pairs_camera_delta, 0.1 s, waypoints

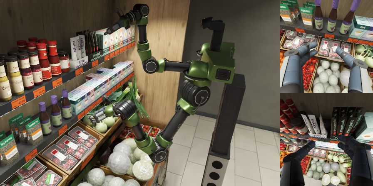R -189 -363 1322, -84 44 32, 13 -42 90, 59, tips 0 -38 145, 12 38 146, -12 37 147. L -238 120 1161, -86 33 38, 23 -40 89, 49, tips 0 34 146, 12 -33 147, -12 -33 147. Camera 1468, 5 -90 -43

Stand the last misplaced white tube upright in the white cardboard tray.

done
